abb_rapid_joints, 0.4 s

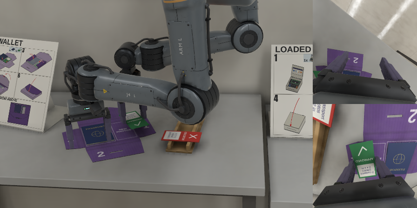R joints -7 4 -31 97 21 -89 53, 341 -94 850, 0 -1 -100, 68 73 -1, 59. L joints -10 -2 -8 104 -31 -96 -13, 357 146 891, 0 0 -100, 78 63 0, 94. Torso joints 594. Base. Camera -360 1237 1585, 38 -82 -42, -92 -39 -6
T_ROB_R: MoveAbsJ [-7.2,4.3,-31.5,97.3,21.5,-89.1,53.1], vmax, fine, tool0;
T_ROB_R: g_MoveTo 59.3;
T_ROB_L: MoveAbsJ [-9.7,-1.8,-7.7,104.5,-31.4,-95.7,-12.6], vmax, fine, tool0;
T_ROB_L: g_MoveTo 94.0;
Set_torso [594.0];
Set_base [0.0,0.0,0.0];

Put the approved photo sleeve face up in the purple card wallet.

T_ROB_R: MoveAbsJ [-3.2,-0.3,-29.1,88.1,23.4,-84.8,56.2], vmax, fine, tool0;
T_ROB_R: g_MoveTo 55.4;
T_ROB_L: MoveAbsJ [-9.7,-1.8,-7.6,104.4,-31.4,-95.8,-12.7], vmax, fine, tool0;
Set_base [-0.2,-0.1,0.0];
